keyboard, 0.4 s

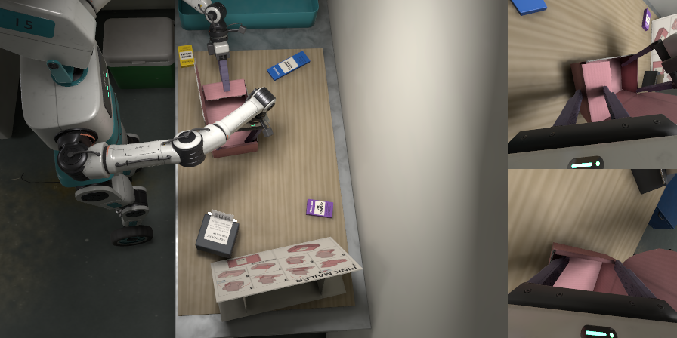R -13 1542 662, -37 91 -20, -86 -41 -31, 111. L -43 1524 888, 13 77 -62, 15 -63 -76, 52. Base. Camera 1616, 4 94 35, 100 -4 0

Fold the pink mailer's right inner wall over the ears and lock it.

R> x3 L> d2 f12 s14 i20 j4 x13
